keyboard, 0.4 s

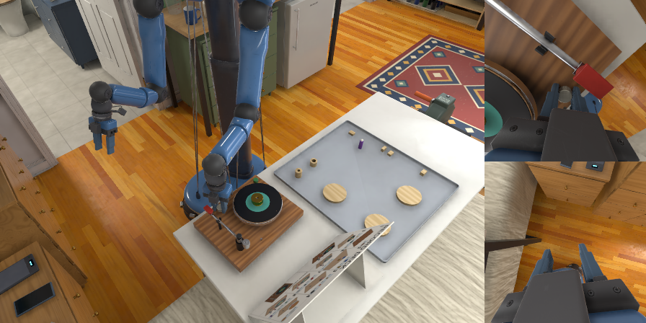R -587 914 948, -17 92 -35, -90 0 43, 50. L -148 1054 751, -2 100 -5, -94 0 34, 25. Base. Camera 1109, -5 73 68, 100 6 0

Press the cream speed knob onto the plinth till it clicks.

L> w1 z15
